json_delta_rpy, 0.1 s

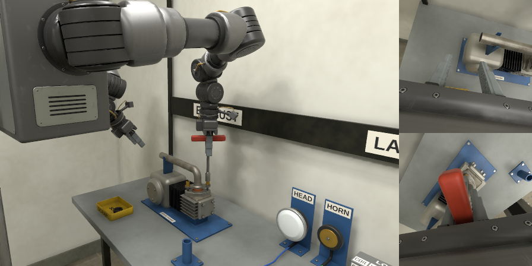R 551 -88 276, 0 0 -100, -67 -74 0, 20. L 465 218 267, 63 -7 -77, -11 -99 0, 48. Camera -176 -733 561, 71 67 -22, 69 -72 1

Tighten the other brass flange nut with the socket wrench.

{"right": {"grip": 0.00}}
